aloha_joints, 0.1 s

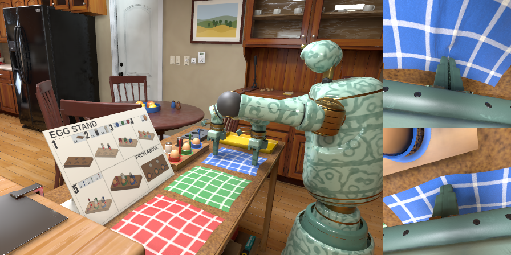R joints 89 -9 -77 57 106 -116 104, 561 81 793, 0 0 -100, -3 -100 0, 0. L joints 113 26 -112 132 107 -85 129, 361 88 793, 0 1 -100, -3 -100 -1, 2. Torso joints 193. Base. Camera 111 1163 1252, 46 -84 -28, -87 -49 4
[1.966, 0.462, -1.956, 2.301, 1.868, -1.492, 2.244, 0.02, 1.556, -0.157, -1.340, 1.000, 1.852, -2.017, 1.811, 0.00, 0.193, 0.000, 0.000, 0.000]

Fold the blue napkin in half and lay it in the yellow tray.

[1.963, 0.462, -1.959, 2.300, 1.867, -1.492, 2.243, 0.00, 1.566, -0.157, -1.337, 1.003, 1.865, -2.027, 1.818, 0.03, 0.193, 0.000, 0.000, 0.000]
